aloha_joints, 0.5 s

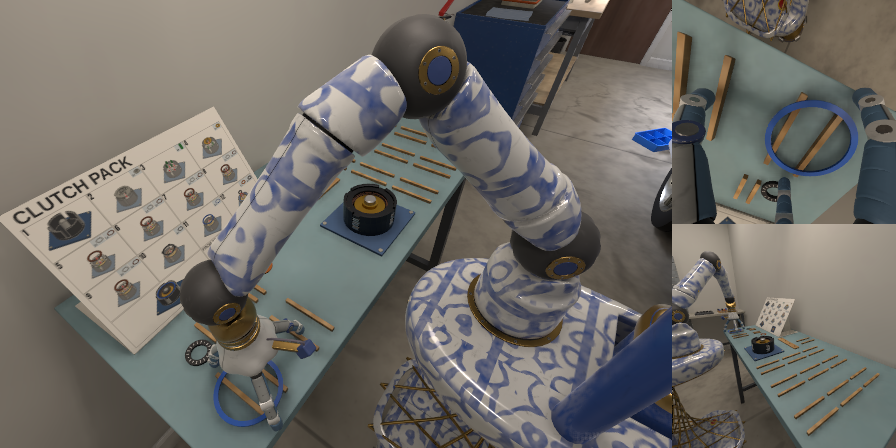R joints -28 39 29 101 -27 52 -15, 365 335 22, -1 -10 -99, 7 99 -10, 142, tips 0 -88 143, 76 43 143, -76 44 144. Torso joints 521. Base. Camera 117 472 604, 42 -59 -69, -82 -58 0
[-0.489, 0.679, 0.504, 1.770, -0.474, 0.902, -0.265, 1.00, 0.000, -0.088, 0.143, 0.076, 0.043, 0.143, -0.076, 0.044, 0.144, 0.521, 0.000, 0.000, 0.000]

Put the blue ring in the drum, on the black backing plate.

[-0.486, 0.685, 0.504, 1.771, -0.473, 0.893, -0.266, 1.00, 0.000, -0.088, 0.143, 0.065, 0.038, 0.147, -0.065, 0.038, 0.148, 0.521, 0.000, 0.000, 0.000]
